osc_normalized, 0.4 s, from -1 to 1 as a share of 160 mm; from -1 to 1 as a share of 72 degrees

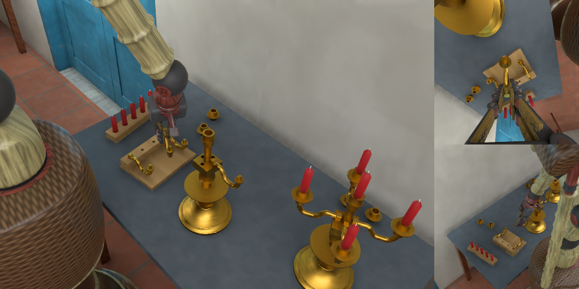R 425 -19 923, 13 34 -93, -93 36 0, 11. Base. Camera -22 -741 1700, 48 53 -70, 77 -64 4

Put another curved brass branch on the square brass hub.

[-0.157, -0.463, 0.330, -0.014, 0.003, -0.356, 0.99, 0.000, 0.000, 0.000]
